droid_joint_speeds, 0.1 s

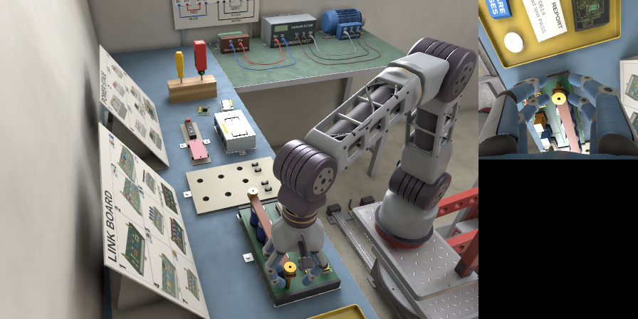R joints -22 17 88 3 72 34, 815 220 100, 2 7 -100, 97 -23 0, 32, tips 18 -24 146, 18 24 147, -18 24 146, -18 -24 147. Torso joints 148. Base. Camera 1037 591 715, -23 -75 -62, -96 29 0

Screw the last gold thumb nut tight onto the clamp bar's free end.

[0.01, -0.01, 0.02, 0.04, 0.10, -2.08, 0.75, 0.000, 0.000, 0.000, 0.000, 0.000, 0.000, 0.000, 0.000, 0.000, 0.000, 0.000, 0.000, 0.000, 0.000, 0.000, 0.00]
